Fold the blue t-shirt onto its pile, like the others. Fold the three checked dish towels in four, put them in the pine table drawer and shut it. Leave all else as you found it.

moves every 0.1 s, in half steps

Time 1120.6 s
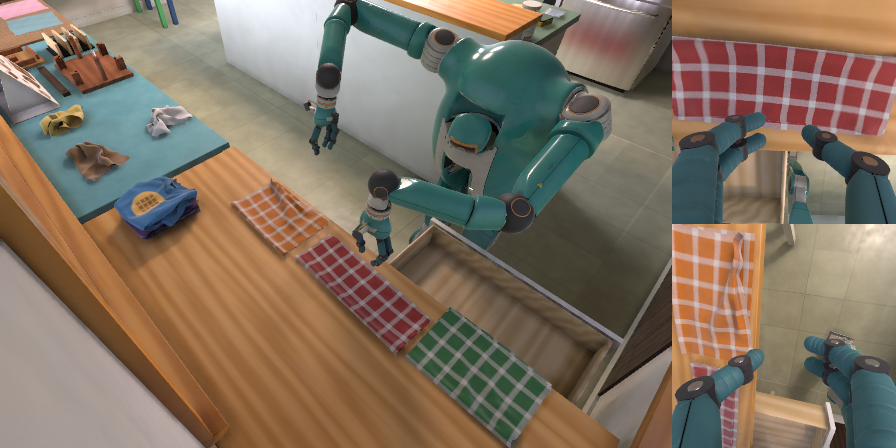C547 R486703520489599489559515580039t500472646i512528647m488528647e509626596 L521715418492599491431501572035t500526646i512474647m488475646e598668410

E440506
hold
hold
hold
hold
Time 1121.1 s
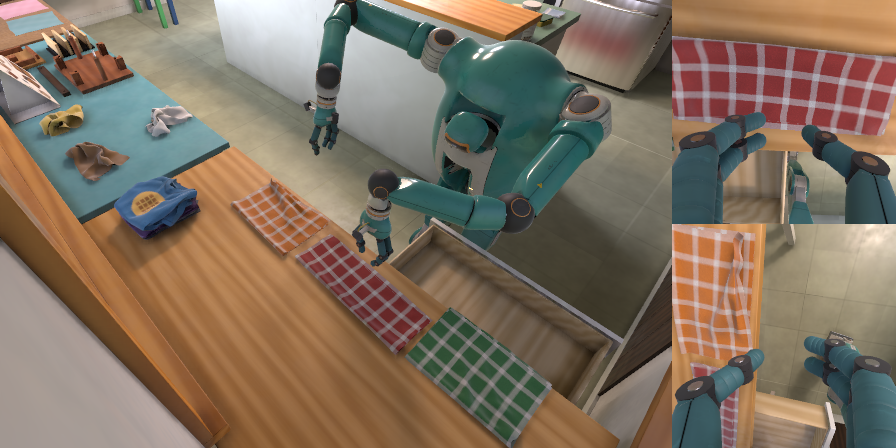C547 R486703520489599489559515580039t500472646i512528647m488528647e509626596 L521716418492599491431501572035t500526646i512474647m488475646e598668410

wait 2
L499500499
L490510488500502500500
L482534478501504499500
L482552475504504496500
L485554478505504494500
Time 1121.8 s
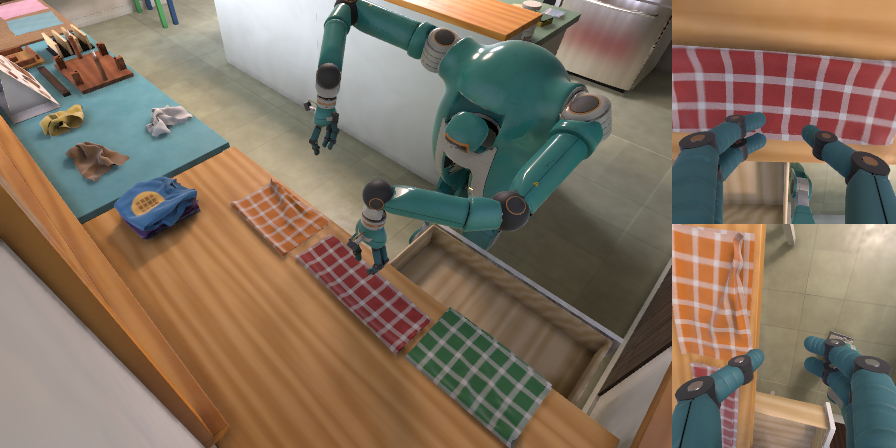C547 R486703520489599489559515580039t500472646i512528647m488528647e509626596 L518722414494600493432501573035t500526646i512474647m488475646e595668413

L487546485506504497500
L491542489504502498500
L494536492501502499500
L494532495
L496528496
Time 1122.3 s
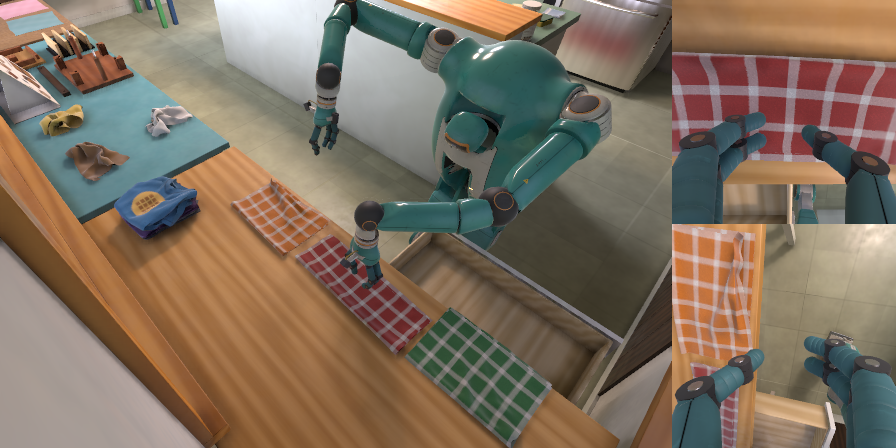C547 R486703520489599489559515580039t500472646i512528647m488528647e509626596 L516733412496600497434500575035t500526646i512474647m488475646e592670418

L499526499500500500500
L499520499
L499516499
hold
hold
